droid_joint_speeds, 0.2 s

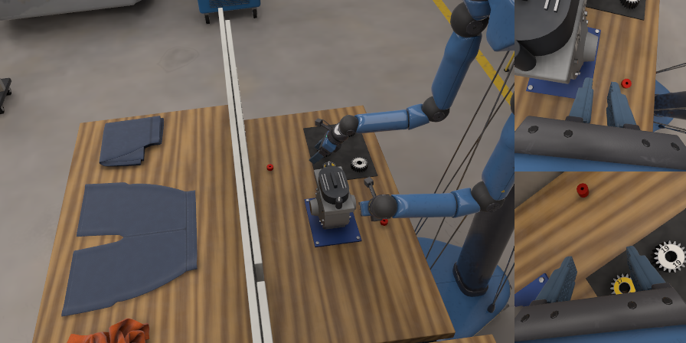R joints 6 1 86 -13 -54 -156, 550 -305 120, 52 -24 -82, -43 -90 -1, 73. L joints -1 -1 98 39 -94 96, 431 66 188, 1 -63 -77, -100 -1 0, 24. Torso joints 842. Base. Camera 832 1177 1582, -2 -70 -72, -99 10 -7

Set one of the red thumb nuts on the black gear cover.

[0.00, 0.01, -0.01, 0.00, 0.00, 0.00, 0.23, 0.31, -0.05, -0.48, -0.01, 0.21, -0.57, 0.75, 0.000, 0.000, 0.000, 0.00]
